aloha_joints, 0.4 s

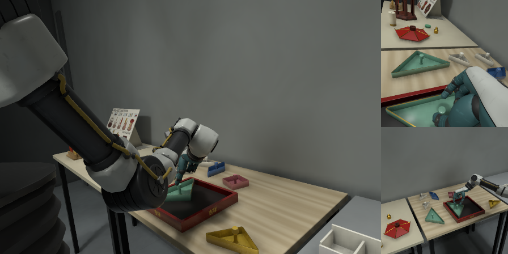R joints 27 13 77 48 -68 -14, 585 -208 81, -2 44 -90, 96 26 11, 16, tips 15 24 124, 15 68 126, 6 43 65, -10 42 57, -22 41 52. Torso joints 377. Base. Camera -221 -481 408, 95 25 -17, 24 -97 -9
[0.478, 0.234, 1.345, 0.832, -1.192, -0.244, 0.17, 0.015, 0.024, 0.124, 0.015, 0.068, 0.126, 0.006, 0.043, 0.065, -0.010, 0.042, 0.057, -0.022, 0.041, 0.052, 0.377, 0.000, 0.000, 0.000]

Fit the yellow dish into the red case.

[0.436, 0.435, 1.421, 1.095, -1.450, -0.588, 0.22, 0.015, 0.021, 0.124, 0.015, 0.072, 0.125, 0.006, 0.043, 0.074, -0.010, 0.041, 0.062, -0.022, 0.040, 0.056, 0.377, 0.000, 0.000, 0.000]
